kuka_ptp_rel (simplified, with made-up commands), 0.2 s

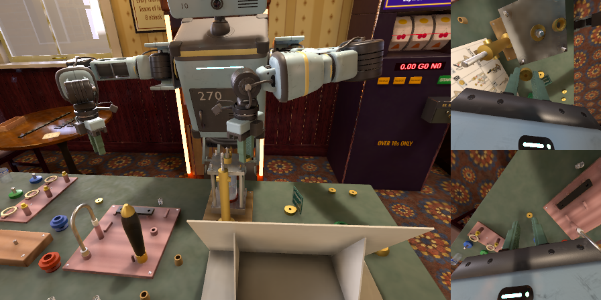R joints 118 88 -102 126 -92 87 -110, 347 -419 963, 0 0 -100, 53 85 0, 26. L joints 120 31 -99 112 96 -83 138, 430 106 997, 0 0 -100, -85 52 0, 25. Torso joints 455. Base. Camera 1042 137 1346, -87 -13 -47, -12 99 -5

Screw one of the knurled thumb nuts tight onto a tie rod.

R: PTP_REL {A1 0.01, A2 0.06, A3 0.01, A4 -0.01, A5 0.01, A6 0.00, A7 -0.07}
L: PTP_REL {A1 -0.14, A2 -2.59, A3 0.31, A4 -1.49, A5 0.23, A6 -0.36, A7 1.93}
L: GRIP(0.0)
